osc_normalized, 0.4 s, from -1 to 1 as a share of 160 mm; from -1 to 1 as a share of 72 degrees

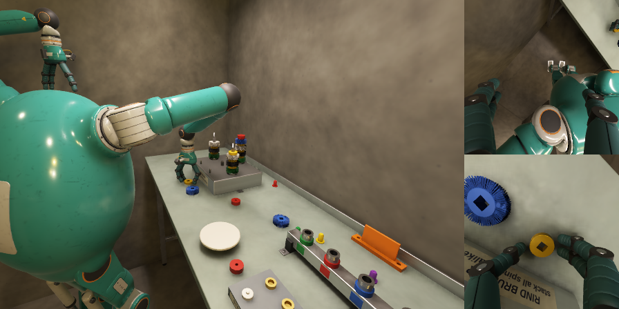R 401 -170 16, 1 0 -100, 7 100 0, 49, tips 0 -34 145, 12 33 146, -12 32 146. L 189 266 427, 0 0 -100, 0 -100 0, 126, tips 0 75 145, 12 -74 147, -12 -74 147. Base. Camera -442 -690 489, 89 32 -33, 35 -94 3

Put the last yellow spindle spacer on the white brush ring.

[-0.001, -0.001, -0.003, 0.001, -0.001, 0.029, 0.70, 0.000, 0.088, -0.025, 0.000, -0.064, -0.017, 0.000, -0.067, -0.017, 0.000, 0.000, 0.000, 0.000, 0.000, 0.000, -1.00, 0.000, 0.000, 0.000, 0.000, 0.000, 0.000, 0.000, 0.000, 0.000, 0.000, 0.000, 0.000]
